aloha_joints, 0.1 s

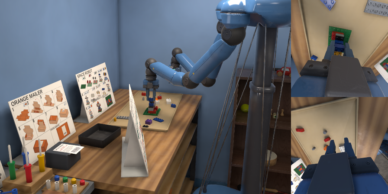R joints 40 12 112 0 -114 53, 414 -491 136, 13 -10 -99, -99 3 -13, 30. L joints -38 36 69 0 -105 125, 523 -126 111, 0 0 -100, 100 -5 0, 30. Torso joints 715. Base. Camera 251 1839 706, 15 -95 -28, -99 -15 0
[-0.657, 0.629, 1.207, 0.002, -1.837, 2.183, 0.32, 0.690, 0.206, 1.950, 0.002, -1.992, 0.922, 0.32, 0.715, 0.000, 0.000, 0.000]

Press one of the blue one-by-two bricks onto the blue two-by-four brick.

[-0.657, 0.622, 1.201, 0.002, -1.823, 2.181, 0.00, 0.690, 0.207, 1.949, 0.002, -1.991, 0.922, 0.32, 0.715, 0.000, 0.000, 0.000]
